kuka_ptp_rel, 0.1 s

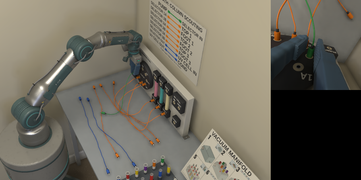R joints -6 52 60 0 69 15, 735 69 153, -1 0 -100, 16 99 0, 19. Torso joints 161. Base. Camera -201 -1169 1451, 44 58 -69, 79 -61 0

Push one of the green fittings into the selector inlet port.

PTP_REL {A1 -0.16, A2 -1.03, A3 1.40, A4 0.00, A5 -0.37, A6 0.16}
